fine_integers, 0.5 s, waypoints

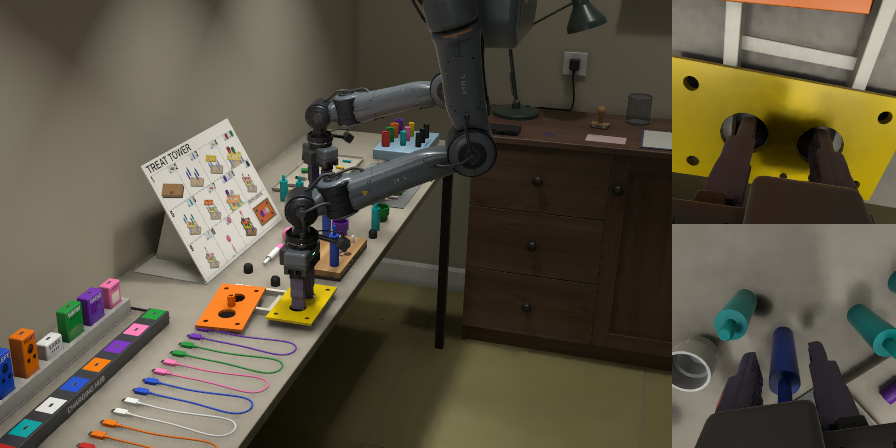R 465 -262 60, 1 -1 -100, 87 -50 1, 40. L 297 315 27, 0 0 -100, 3 -100 0, 45. Base. Camera -352 2002 926, 30 -88 -37, -95 -32 0
46482,-26155,5991,27115,15692,41,3997,29675,31481,2698,-31369,-438,26,4482,0,0,0

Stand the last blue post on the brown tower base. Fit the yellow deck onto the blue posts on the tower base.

46498,-26164,5999,27116,15689,44,1797,29642,31454,2690,-31421,-441,-8,1582,-8,-59,-2
